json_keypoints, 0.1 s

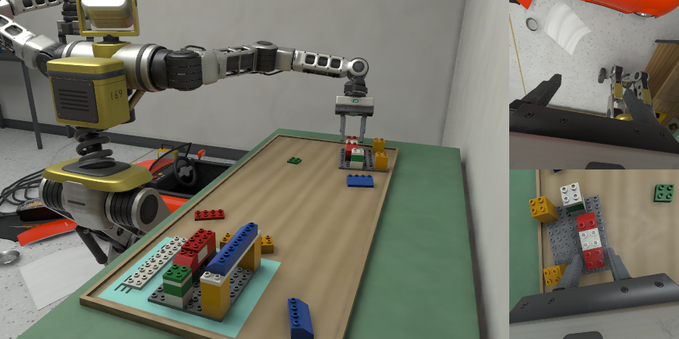R 302 -628 881, -46 -8 -89, -18 98 0, 44. L 288 364 1074, 0 0 -100, 0 -100 0, 110. Base. Camera -951 -834 1272, 86 36 -37, 38 -92 0
{"right": {"points": [356.5, -618.6, 987.6, 307.5, -660.0, 881.2, 295.7, -596.7, 881.5]}, "left": {"points": [288.5, 363.9, 1193.6, 288.5, 299.0, 1073.6, 288.4, 429.0, 1073.7]}, "base": [0.0, 0.0, 0.000]}

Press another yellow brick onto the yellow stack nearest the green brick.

{"right": {"points": [354.1, -618.5, 996.7, 305.2, -659.8, 890.2, 293.5, -596.6, 890.5]}, "left": {"points": [288.4, 364.2, 1193.5, 288.5, 299.2, 1073.5, 288.4, 429.2, 1073.5]}, "base": [-0.1, 0.0, 0.000]}
